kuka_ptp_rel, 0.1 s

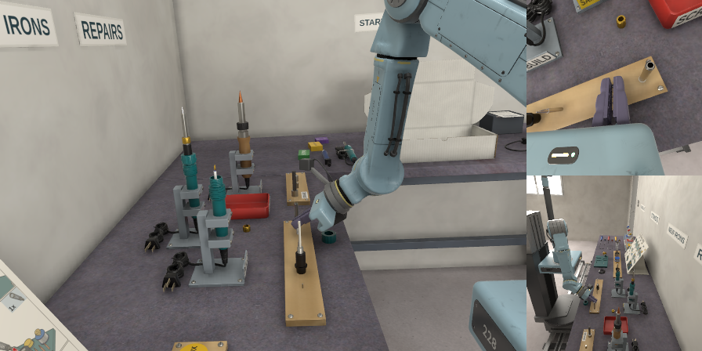R joints 70 56 5 117 108 56 -11, 394 -430 41, 80 -17 -57, -20 -98 1, 4. Torso joints 482. Base. Camera 411 347 404, 6 -95 -31, -100 -4 -7

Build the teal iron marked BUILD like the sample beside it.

PTP_REL {A1 -0.04, A2 -1.45, A3 -0.02, A4 0.61, A5 -0.38, A6 -0.43, A7 1.09}
GRIP(0.0)
